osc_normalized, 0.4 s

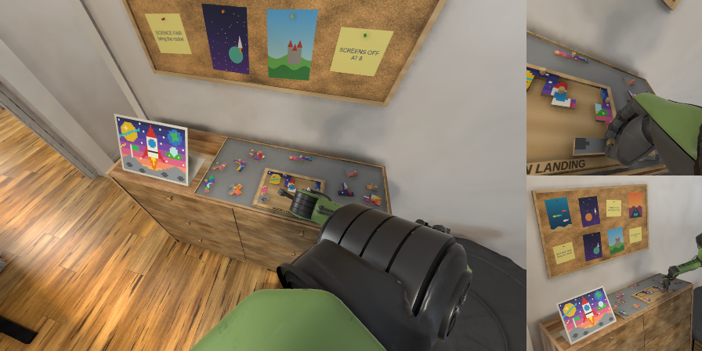R 264 -410 57, 3 -2 -100, 6 -100 2, 5, tips 15 37 124, 24 57 125, 7 56 125, -10 40 63. Base. Head -40 52. Camera 107 -48 715, 47 -39 -79, -64 -77 0

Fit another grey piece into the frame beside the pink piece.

[-0.004, 0.001, -0.019, 0.010, 0.006, -0.002, 1.00, 0.000, 0.000, 0.000, 0.000, 0.000, 0.000, 0.000, 0.000, 0.000, 0.000, 0.000, 0.000, 0.000, 0.000, 0.000, 0.000, 0.000]
